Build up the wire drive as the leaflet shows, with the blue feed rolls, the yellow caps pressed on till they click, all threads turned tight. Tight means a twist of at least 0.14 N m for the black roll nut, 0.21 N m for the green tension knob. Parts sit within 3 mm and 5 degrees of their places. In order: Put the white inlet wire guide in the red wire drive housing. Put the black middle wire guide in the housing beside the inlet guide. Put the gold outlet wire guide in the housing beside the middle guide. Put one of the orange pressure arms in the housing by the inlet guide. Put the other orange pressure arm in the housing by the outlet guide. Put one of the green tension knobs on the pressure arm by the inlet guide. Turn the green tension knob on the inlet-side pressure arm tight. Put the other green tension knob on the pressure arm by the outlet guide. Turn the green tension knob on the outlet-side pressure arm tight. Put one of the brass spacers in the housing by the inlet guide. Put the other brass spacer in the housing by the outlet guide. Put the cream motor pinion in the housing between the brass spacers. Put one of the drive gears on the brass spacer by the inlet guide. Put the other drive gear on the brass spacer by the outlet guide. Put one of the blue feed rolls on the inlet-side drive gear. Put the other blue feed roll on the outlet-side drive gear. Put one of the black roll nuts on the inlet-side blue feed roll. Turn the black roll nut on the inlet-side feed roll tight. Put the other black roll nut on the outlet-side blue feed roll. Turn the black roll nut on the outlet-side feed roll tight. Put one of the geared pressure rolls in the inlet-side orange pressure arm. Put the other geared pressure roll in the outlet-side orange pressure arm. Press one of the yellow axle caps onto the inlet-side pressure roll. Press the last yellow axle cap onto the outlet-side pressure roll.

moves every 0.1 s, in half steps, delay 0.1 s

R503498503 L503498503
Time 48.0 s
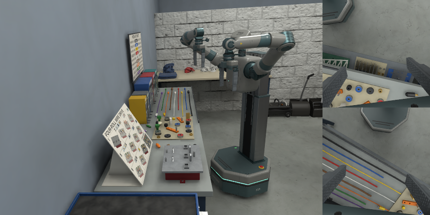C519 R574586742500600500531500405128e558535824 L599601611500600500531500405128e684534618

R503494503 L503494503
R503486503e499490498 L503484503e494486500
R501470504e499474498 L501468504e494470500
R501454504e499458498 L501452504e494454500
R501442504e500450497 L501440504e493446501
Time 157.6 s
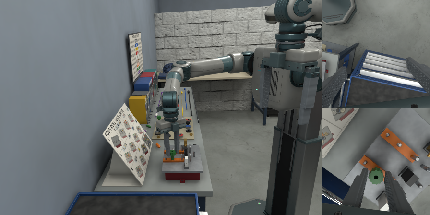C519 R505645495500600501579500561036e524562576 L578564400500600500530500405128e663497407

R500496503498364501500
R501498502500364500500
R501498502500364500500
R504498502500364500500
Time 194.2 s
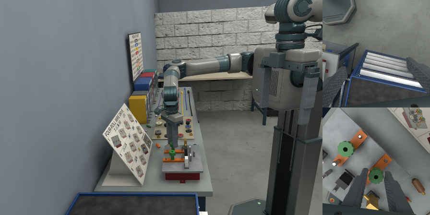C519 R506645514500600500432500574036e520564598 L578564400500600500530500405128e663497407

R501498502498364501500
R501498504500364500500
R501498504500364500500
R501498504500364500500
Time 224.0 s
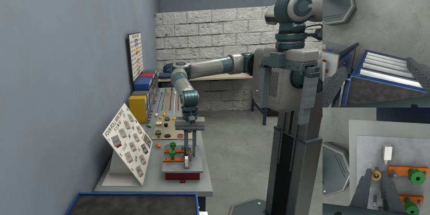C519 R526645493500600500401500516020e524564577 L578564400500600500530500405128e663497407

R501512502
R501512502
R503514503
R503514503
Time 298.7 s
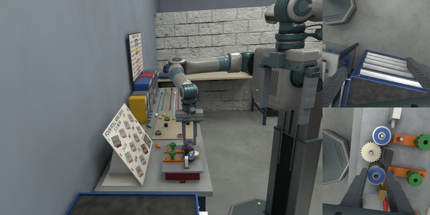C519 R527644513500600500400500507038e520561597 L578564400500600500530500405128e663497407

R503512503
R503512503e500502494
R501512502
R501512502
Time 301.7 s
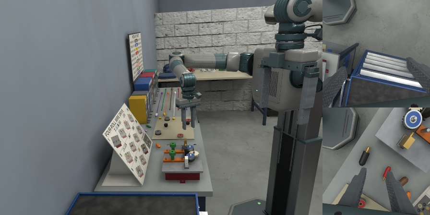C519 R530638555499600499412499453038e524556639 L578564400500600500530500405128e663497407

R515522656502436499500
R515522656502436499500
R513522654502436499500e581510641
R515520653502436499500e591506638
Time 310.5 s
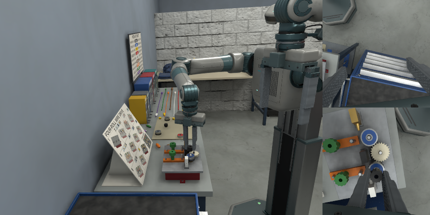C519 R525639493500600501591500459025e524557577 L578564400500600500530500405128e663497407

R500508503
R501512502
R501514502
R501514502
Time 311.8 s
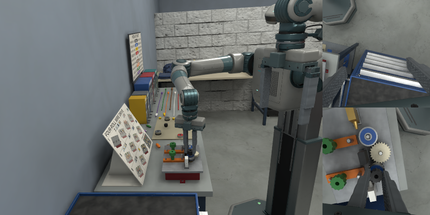C519 R525644493500600500586500448025e524560577 L578564400500600500530500405128e663497407

R501498504500630500500
R501498504500632500500
R501498504500634500500
R501498504500634500500e502494493
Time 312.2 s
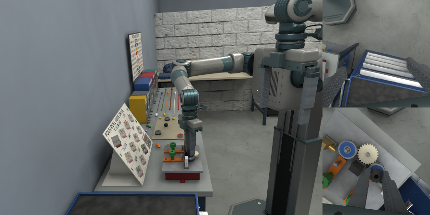C519 R525644493500600500527500404025e524560577 L578564400500600500530500405128e663497407

R501498504500634500500
R501498504501632502500
R500498503501632502500
R500498503500632500500
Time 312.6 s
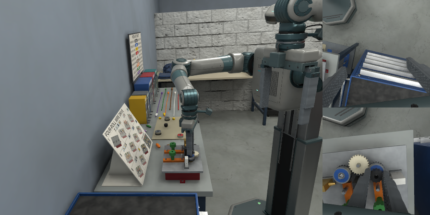C519 R525644493500600500451500413025e524559577 L578564400500600500530500405128e663497407

R500498503500634500500
R500498503500634500500
R500498503500634500500
R500498503500632500500e502492493
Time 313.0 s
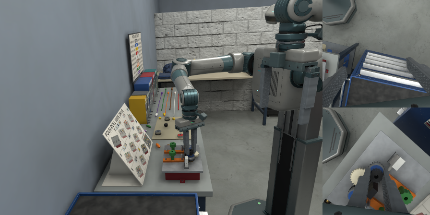C519 R525644493500600500404500473025e524558577 L578564400500600500530500405128e663497407

R500498503500632500500
R500498503500634500500
R500498503500634500500
R500498503500634500500
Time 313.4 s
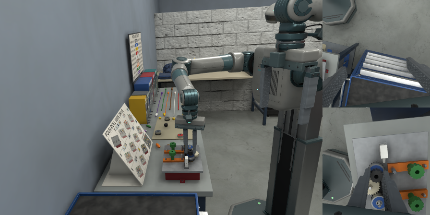C519 R526644493500600500413500549025e524557576 L578564400500600500530500405128e663496407

R500498503500634500500e503490492
R500498503500634500500
R498498504500632500500
R498498504500632500500
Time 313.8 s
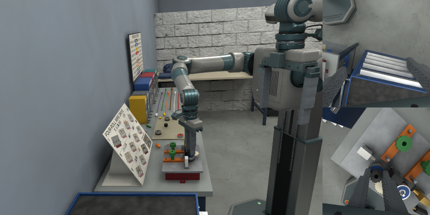C519 R526644493500600500473500596025e525555576 L578564400500600500530500405128e663497407

R498498504500632500500
R498498504500634500500
R498498504500634500500
R498498504500634500500
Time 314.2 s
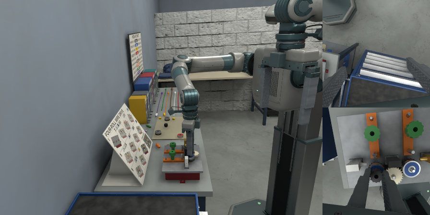C519 R526644493500600500549500587025e525554575 L578564400500600500530500405128e663497407

R498498504500626500500
R498498504500590500500
R498498504500548500500
hold
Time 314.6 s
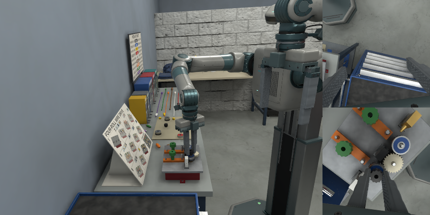C519 R526644493500600500592500539025e525553575 L578564400500600500530500405128e663497407

hold
hold
hold
R501498504
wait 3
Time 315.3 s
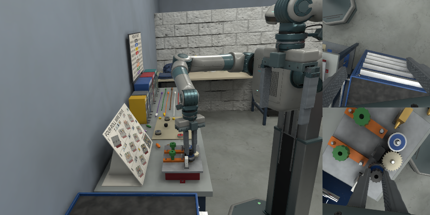C519 R526644493500600500593500536025e525553575 L578564400500600500530500405128e663497407

R501498504500500500510
R501498504500500500505
hold
hold
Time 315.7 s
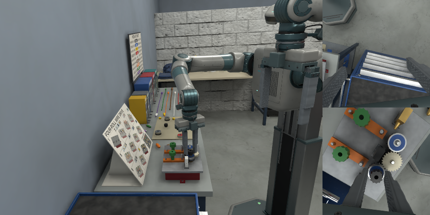C519 R525644493500600500594500535030e525553575 L578564400500600500530500405128e663497407

R503496500
R501490502
R500486503500482500500
R500486503498442501500
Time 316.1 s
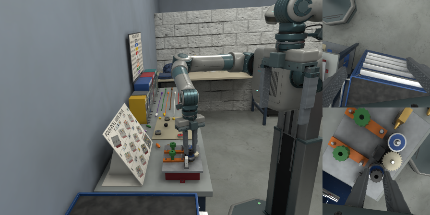C519 R525643493500600500593500537030e525552575 L578564400500600500530500405128e663497407

R501492504498404501500
R501496504500378500500
R501498504500370500500
R501498502500368500500
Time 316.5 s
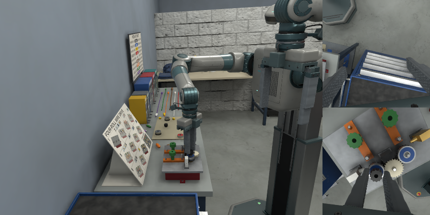C519 R525642493500600500553500585030e525553576 L578564400500600500530500405128e663497407

R501498502500368500500
R501498502500366500500
R503498503500366500500
R503498503500366500500
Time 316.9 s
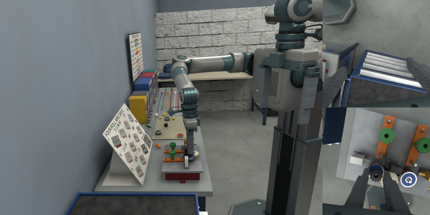C519 R525642493500600500478500597030e525555576 L578564400500600500530500405128e663497407

R501498504500368500500
R501498504500368500500e500508500
R500498503499368498500
R501498502499366498500
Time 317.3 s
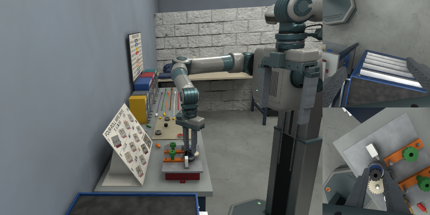C519 R525642493500600501415500553030e524557576 L578564400500600500530500405128e663497407

R501500502499366498500
R503498503498366501500
R503498503498368501500
R503498503500368500500
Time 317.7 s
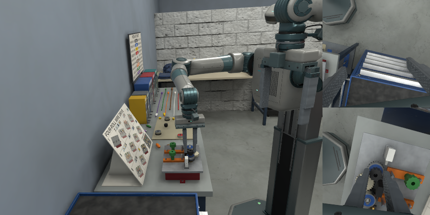C519 R525642493500600500403500478030e524558577 L578564400500600500530500405128e663497407

R503498503500368500500e502502493
R501498502500366500500
R501498502500366500500
R501498502500366500500
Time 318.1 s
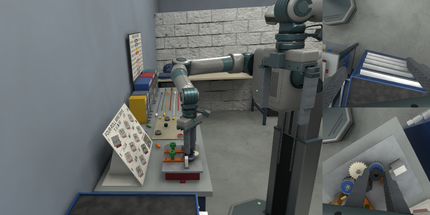C519 R525642493500600500447500415030e524558577 L578564400500600500530500405128e663498407

R501498504500368500500
R501498504500368500500
R503500503500384500500
R501508502500422500500
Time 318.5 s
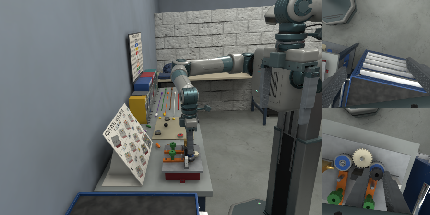C519 R525642493500600500520500402030e524560577 L578564400500600500530500405128e663497407

R501510502
R501508502
hold
R503500503
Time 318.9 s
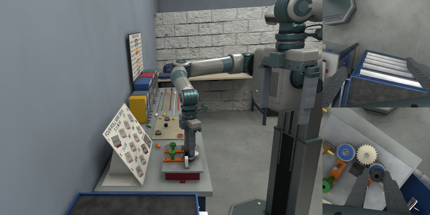C519 R525644493500600500536500407030e524561577 L578564400500600500530500405128e663497407

R503498503500500500470
hold
hold
R501498504
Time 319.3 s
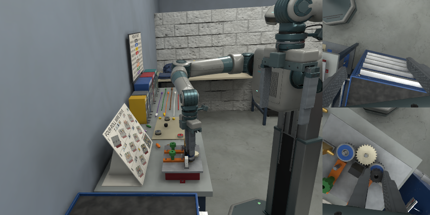C519 R525644493500600500536500407025e524561577 L578564400500600500530500405128e663497407

R501498504498518501500
R501498504500558500500
R501498504500600500500
R501498504500626500500e502494496
R501498504500636500500
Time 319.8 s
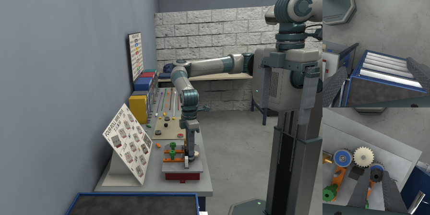C519 R525644493500600500500500400025e524561577 L578564400500600500530500405128e663497407

R501498504500638500500
R501498504500638500500
R500498503500638500500
R500498503500638500500
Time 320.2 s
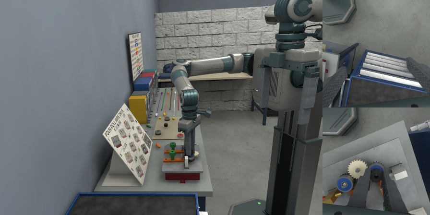C519 R525644493501600500428500431025e524560577 L578564400500600500530500405128e663497407

R500498503501638502500
R500498503501638502500
R500498503501638502500
R500498503500638500500e502492493
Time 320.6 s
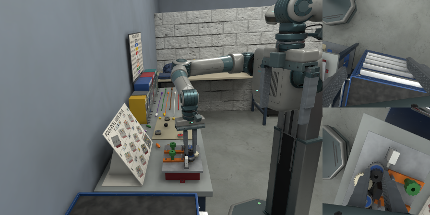C519 R525644493500600500400500505025e524559577 L578564400500600500530500405128e663497407

R500498503500638500500
R500498503501638502500
R500498503501638502500
R500498503500638500500
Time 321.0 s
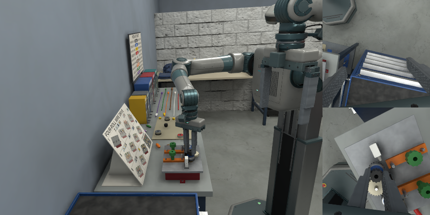C519 R526644493500600500435500576025e524558577 L578564400500600500530500405128e663497407

R498498504500638500500
R498498504500638500500
R498498504500638500500
R498498504500638500500e504488489
